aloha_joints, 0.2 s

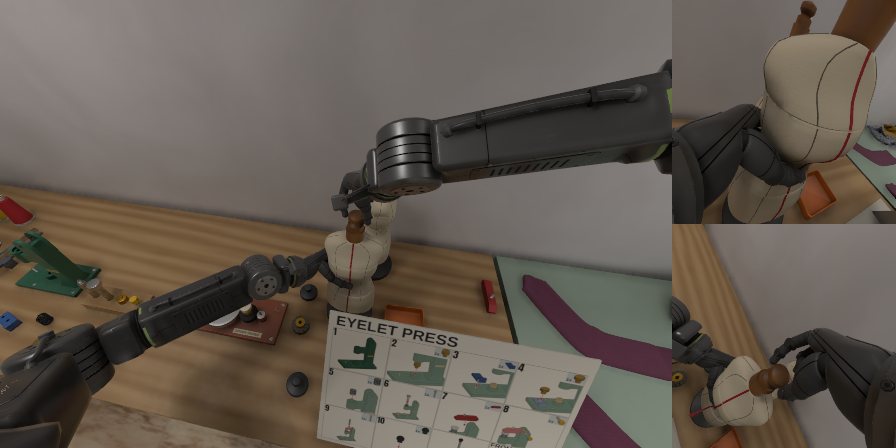R joints 120 26 -114 117 70 -55 76, 484 -1 365, 2 -1 -100, 91 41 2, 10, tips -2 22 104, 28 52 105, 5 38 59, -9 35 52, -18 34 46. L joints 33 41 -62 103 67 -19 52, 482 0 184, -15 -87 -47, -99 17 0, 58, tips 12 -7 105, 17 -81 107, 3 -74 106, -11 -76 103, -23 -76 91. Torso joints 808. Base. Camera 134 7 709, 69 5 -73, 8 -100 0
[0.580, 0.711, -1.074, 1.793, 1.166, -0.325, 0.908, 0.72, 0.012, -0.007, 0.105, 0.017, -0.081, 0.107, 0.003, -0.074, 0.106, -0.011, -0.076, 0.103, -0.023, -0.076, 0.091, 2.087, 0.459, -1.989, 2.040, 1.230, -0.966, 1.327, 0.12, -0.002, 0.022, 0.104, 0.028, 0.052, 0.105, 0.005, 0.038, 0.059, -0.009, 0.035, 0.052, -0.018, 0.034, 0.046, 0.808, 0.000, 0.000, 0.000]

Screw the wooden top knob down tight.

[0.580, 0.709, -1.072, 1.792, 1.160, -0.330, 0.914, 0.53, 0.014, -0.035, 0.100, 0.018, -0.077, 0.108, 0.003, -0.065, 0.105, -0.011, -0.072, 0.103, -0.023, -0.076, 0.091, 2.086, 0.459, -1.989, 2.039, 1.230, -0.966, 1.326, 0.00, 0.008, 0.033, 0.104, 0.022, 0.041, 0.103, 0.005, 0.038, 0.058, -0.009, 0.035, 0.051, -0.018, 0.034, 0.046, 0.808, 0.000, 0.000, 0.000]
